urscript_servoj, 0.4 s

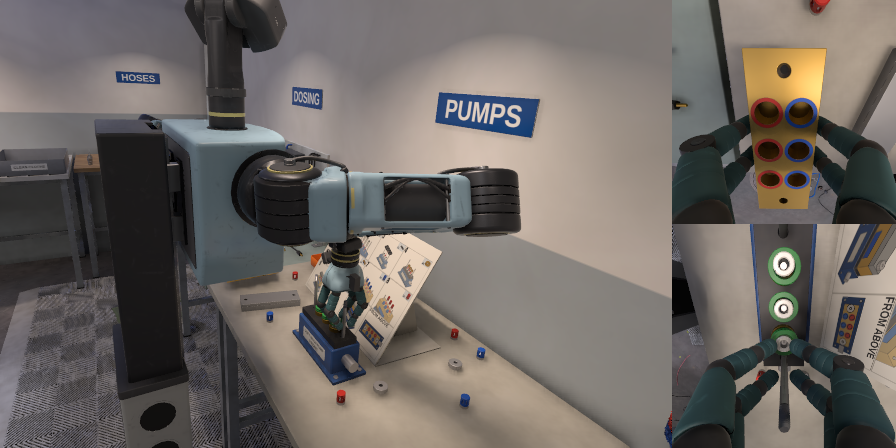R joints 94 27 -116 132 -105 70 -73, 271 -58 924, 0 0 -100, 100 0 0, 11, tips 19 -14 131, 19 13 131, -19 14 131, -19 -14 131. L joints 84 115 -123 134 -117 62 -65, 221 409 869, -1 0 -100, 1 -100 0, 49, tips 18 32 130, 19 -33 131, -19 -33 131, -19 33 131. Torso joints 746. Base. Camera -144 -723 1410, 48 82 -32, 87 -49 5
servoj([1.6377, 0.4780, -2.0285, 2.3118, -1.8253, 1.2150, -1.2779]) # right
rq_move(230) # right
set_thumb([0.019, -0.014, 0.131]) # right
set_index([0.019, 0.013, 0.131]) # right
set_middle([-0.019, 0.014, 0.131]) # right
set_ring([-0.019, -0.014, 0.131]) # right
servoj([1.4701, 2.0150, -2.1498, 2.3412, -2.0450, 1.0803, -1.1296]) # left
rq_move(143) # left
set_thumb([0.018, 0.032, 0.130]) # left
set_index([0.019, -0.033, 0.131]) # left
set_middle([-0.019, -0.033, 0.131]) # left
set_ring([-0.019, 0.033, 0.131]) # left
set_torso([0.746])
set_base([0.000, 0.000, 0.0000])

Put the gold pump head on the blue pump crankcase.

servoj([1.6424, 0.4772, -2.0236, 2.3134, -1.8163, 1.2216, -1.2780]) # right
rq_move(206) # right
set_thumb([0.019, -0.018, 0.131]) # right
set_index([0.019, 0.019, 0.132]) # right
set_middle([-0.019, 0.017, 0.131]) # right
set_ring([-0.019, -0.017, 0.131]) # right
servoj([1.4705, 2.0233, -2.1405, 2.3499, -2.0408, 1.0896, -1.1322]) # left
rq_move(177) # left
set_thumb([0.018, 0.005, 0.122]) # left
set_index([0.018, 0.010, 0.111]) # left
set_middle([-0.020, 0.010, 0.111]) # left
set_ring([-0.020, -0.009, 0.113]) # left
